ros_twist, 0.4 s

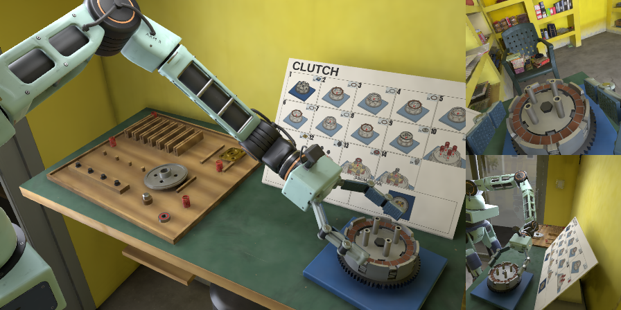R 545 -350 91, 3 -94 -33, -100 -3 0, 125. Base. Camera 8 -545 610, 59 60 -54, 69 -72 -6

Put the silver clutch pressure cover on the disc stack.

twist: {linear: {x: -0.001, y: 0.003, z: 0.010}, angular: {x: 0.00, y: 0.00, z: 0.00}}
gripper: {position: 0.134}
cmd_vel: {linear: {x: 0.000, y: 0.000}, angular: {z: 0.000}}
